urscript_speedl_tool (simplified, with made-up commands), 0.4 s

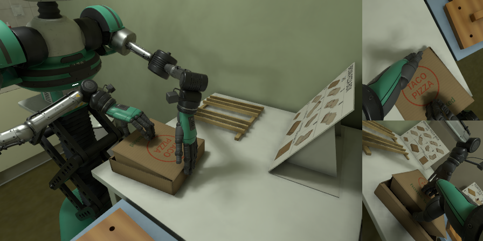R -156 433 647, 25 96 -13, 95 -26 -14, 66, tips 16 7 125, 21 90 126, 4 87 125, -13 88 122, -28 90 109. L -64 425 570, -71 68 19, -52 -68 51, 30, tips 55 -104 74, 27 -144 97, 5 -153 102, -18 -145 97, -40 -123 85. Base. Camera 1317, -2 50 86, 100 4 0

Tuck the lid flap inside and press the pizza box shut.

right: speedl(in_tool([0.003, -0.006, 0.014, 0.35, 0.12, 0.00]), a=5)
right: rq_move(115)
right: set_thumb([0.002, 0.023, 0.000])
right: set_index([-0.001, -0.010, -0.001])
right: set_middle([0.000, -0.009, -0.001])
right: set_ring([0.000, -0.008, 0.000])
right: set_little([0.000, -0.008, 0.003])
left: speedl(in_tool([0.000, 0.000, 0.000, 0.00, 0.00, 0.00]), a=5)
left: rq_move(175)
left: set_thumb([0.000, 0.000, 0.000])
left: set_index([0.000, 0.000, 0.000])
left: set_middle([0.000, 0.000, 0.000])
left: set_ring([0.000, 0.000, 0.000])
left: set_little([0.000, 0.003, 0.004])
set_base([0.000, 0.000, 0.000])
